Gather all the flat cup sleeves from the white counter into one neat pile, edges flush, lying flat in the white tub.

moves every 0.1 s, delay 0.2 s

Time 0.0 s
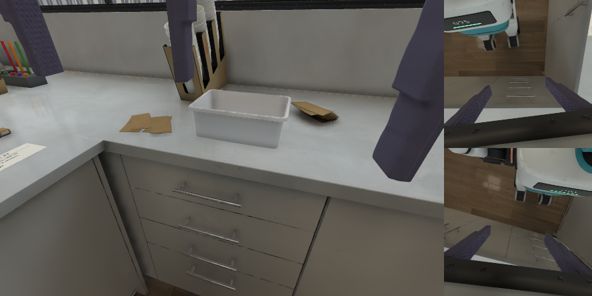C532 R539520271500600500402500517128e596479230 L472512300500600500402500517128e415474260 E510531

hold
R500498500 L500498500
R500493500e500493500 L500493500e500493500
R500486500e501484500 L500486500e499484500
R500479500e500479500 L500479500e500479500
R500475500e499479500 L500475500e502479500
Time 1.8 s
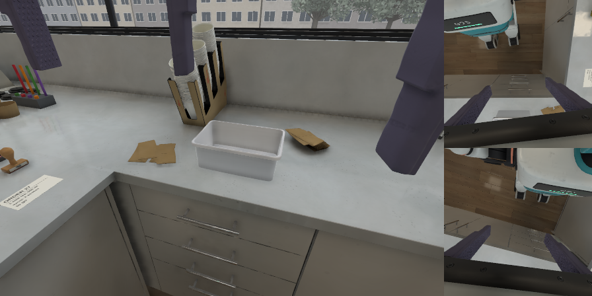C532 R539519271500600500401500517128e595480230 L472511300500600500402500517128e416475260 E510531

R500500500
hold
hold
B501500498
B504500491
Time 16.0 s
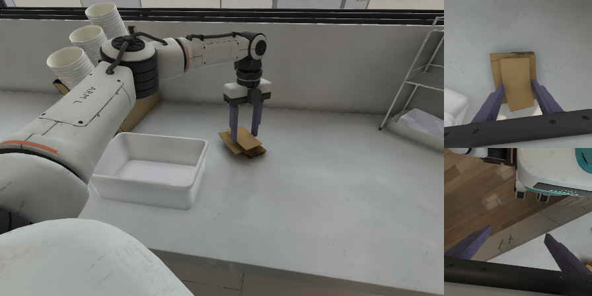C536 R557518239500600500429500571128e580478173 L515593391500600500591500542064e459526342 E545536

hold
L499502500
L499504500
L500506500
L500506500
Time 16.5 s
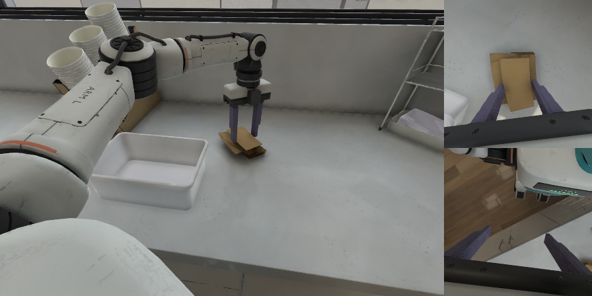C536 R557518239500600500429500571128e580478173 L515594391500600500591500542064e458526342 E545536

L500506500
L500505500
L500505500
L500507500
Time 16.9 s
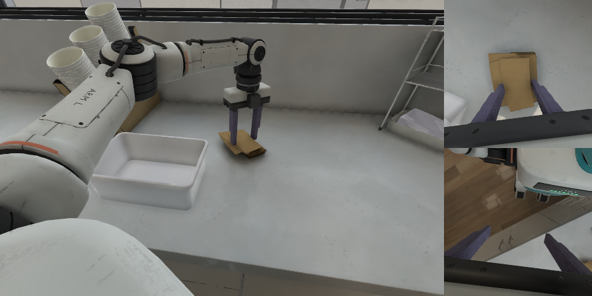C536 R557518239500600500429500571128e580478173 L515596391500600500591500542064e458527343 E545536

L500508500
L500500500
hold
hold
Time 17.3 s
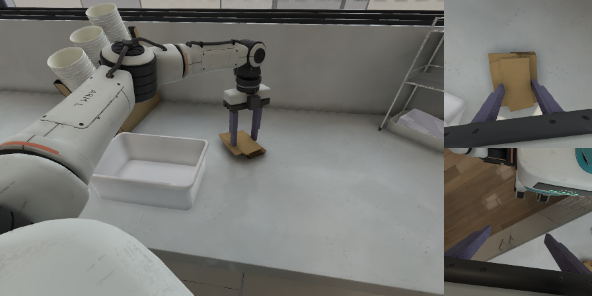C536 R557518239500600500429500571128e580478173 L515597392500600501591500542064e458528343 E545536

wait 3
L500501500500500500540
L500501500499500500540
L500501501499500500540
L500501500500501500540
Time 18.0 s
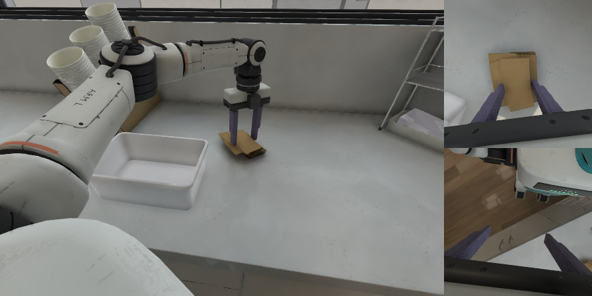C536 R557518239500600500429500571128e580478173 L515596391500600500591500542064e458528343 E545536

L500501500500501500540
L500500500500500500540
L500500500500500500524
hold
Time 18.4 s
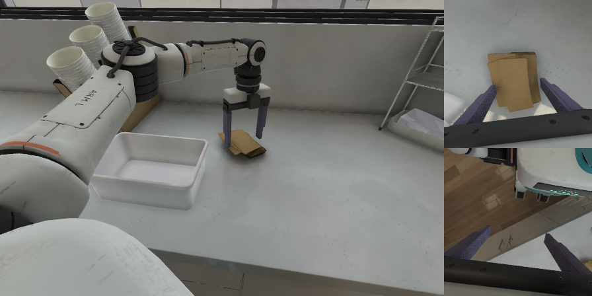C536 R557518239500600500429500571128e580478173 L515597391500600500591500541104e458528343 E545536

hold
hold
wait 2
L496497503
L493496505
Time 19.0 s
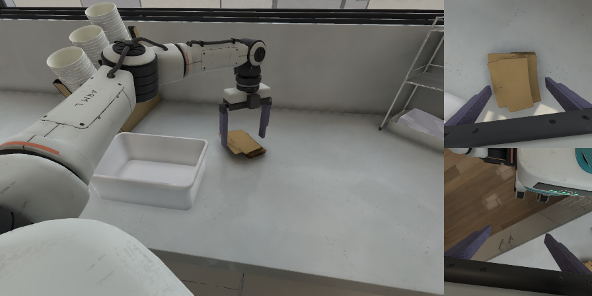C536 R557518239500600500429500571128e580478173 L515597391500600500591500541128e458528343 E545536

L495500504
L498505501
L500508500
L500509500
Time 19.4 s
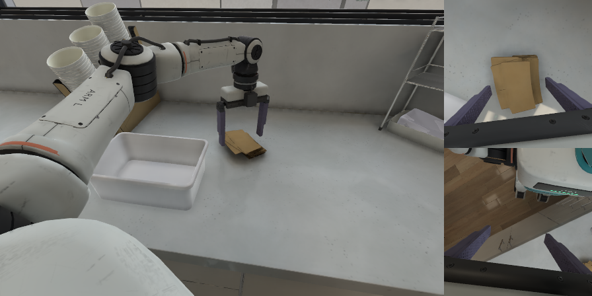C536 R557518239500600500429500571128e580478173 L513596393500600500591500541128e458528343 E545536

L502508501
L504508501
L503509501
L501509501
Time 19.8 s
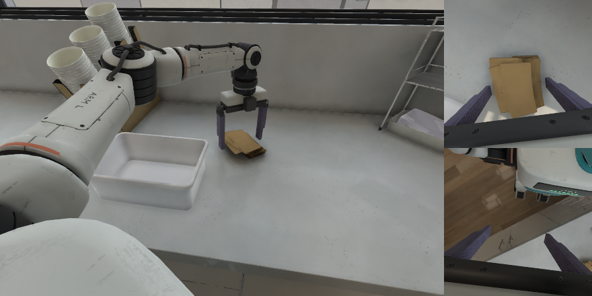C536 R557518239500600500429500571128e580478173 L513599393500600500591500541128e458530343 E545536

L501507501
L500507500
L500505500
L499503500500500500472
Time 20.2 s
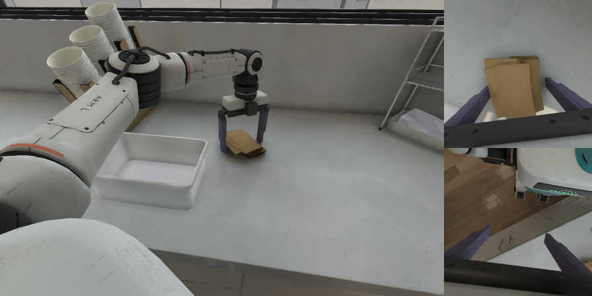C536 R557518239500600500429500571128e580478173 L514603393500600500591500541128e459531343 E545536

hold
L499502500500500500500
hold
hold
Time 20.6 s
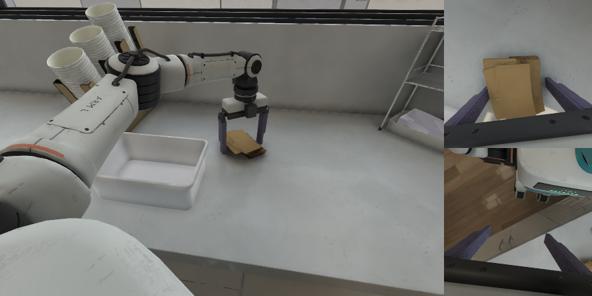C536 R557518239500600500429500571128e580478173 L514604393500600500591500541117e458532343 E545536

hold
L499502500500500500480
hold
hold
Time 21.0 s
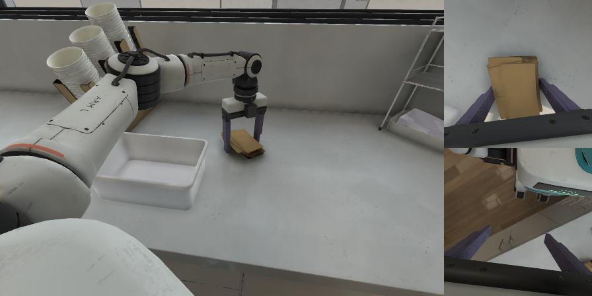C536 R557518239500600500429500571128e580478173 L514604393500600500591500541100e458532343 E545536

hold
L500502500500500500480
hold
hold
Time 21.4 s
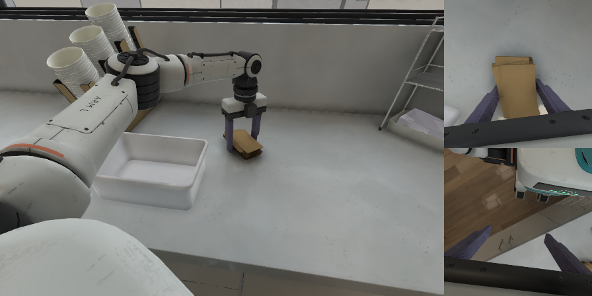C536 R557518239500600500429500571128e580478173 L514604393500600500591500541080e458532343 E545536

hold
hold
L500502499500498500500
L500502499500495500504
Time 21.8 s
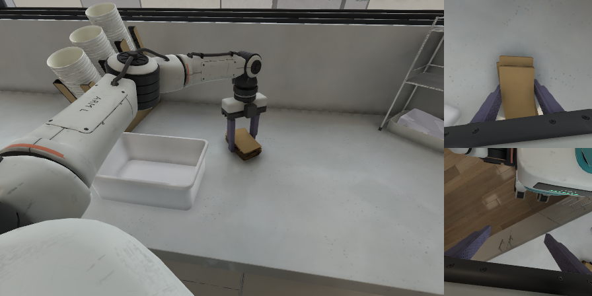C536 R557518239500600500429500571128e580478173 L514604393500600500591500541066e458532343 E545536

L501502498500492500500
L501502497500488500500
L501502497499484500500e502497500
L501502498500481500500
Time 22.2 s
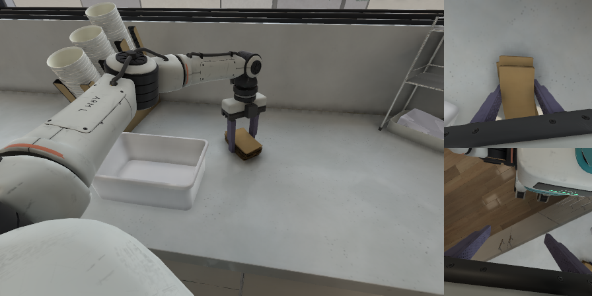C536 R557518239500600500429500571128e580478173 L514604393500600500587500549067e458532343 E545536

L501502499500478500500
L501502498500477500500
L502502495500476500500
L503502491499476500500
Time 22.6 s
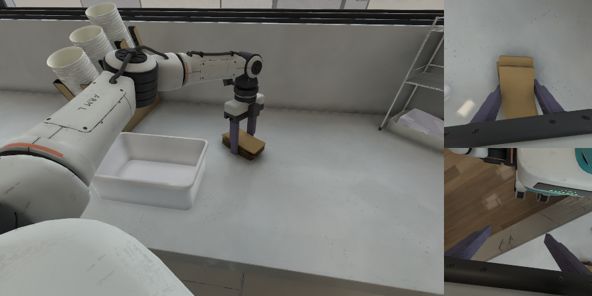C536 R557518239500600500429500571128e580478173 L514604392500600500568500573067e458531343 E545536

L503502486500476500500e493495500
L505502479500476499500e490493500
L507502471500479500500e489493499
L509502463499483500500
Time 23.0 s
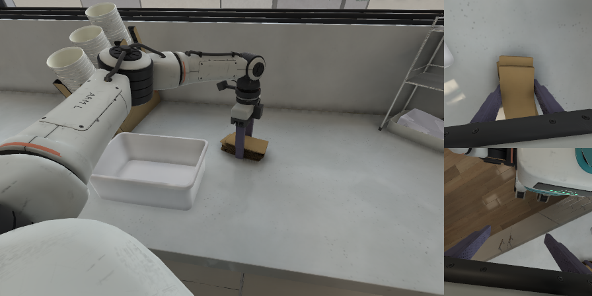C536 R557518239500600500429500571128e580478173 L515604387500600501537499593067e456530343 E545536

L510502459499489500500
L510502458498495500500
L510502460
L509502461500500500500
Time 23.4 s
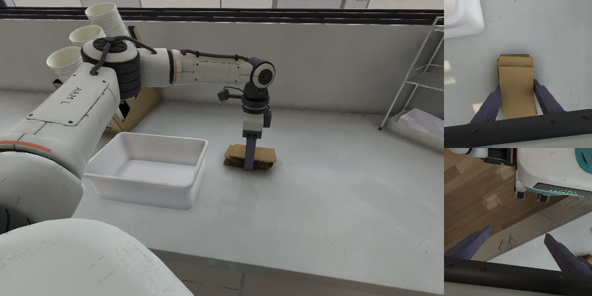C536 R557518239500600500429500571128e580478173 L519604372500600501515499599066e451527343 E545536

L509502461e500494499
L509502460e503491498
L509502463e505495499
L508502466e506499500
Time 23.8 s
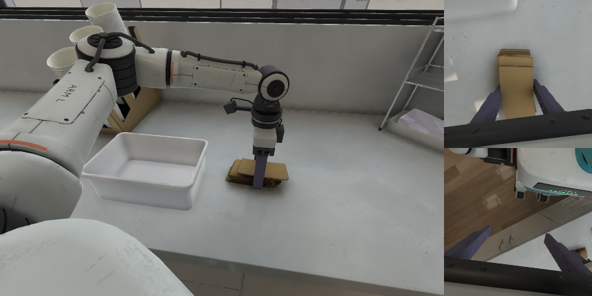C536 R557518239500600500429500571128e580478173 L523604354500600500514500599066e450525342 E545536

L507502471e506497499
L505502478
L504502485
L503502490499500500529
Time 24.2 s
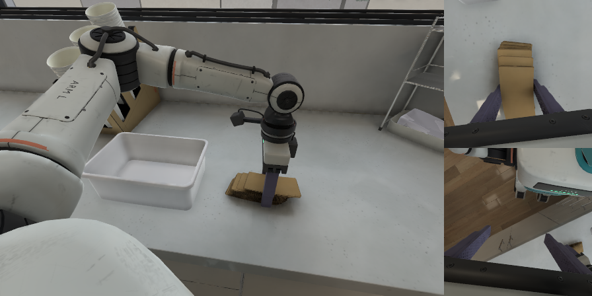C536 R557518239500600500429500571128e580477173 L526604341500600501514499599066e452523342 E545536

L502502494
hold
hold
hold
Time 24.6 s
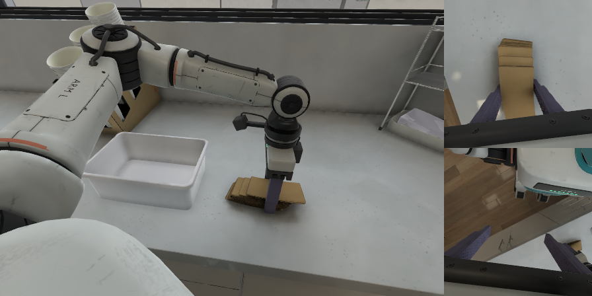C536 R557518239500600500429500571128e580478173 L527604337500600500514500599074e453522342 E545536

hold
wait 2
L500496503
L500488503
L501476502
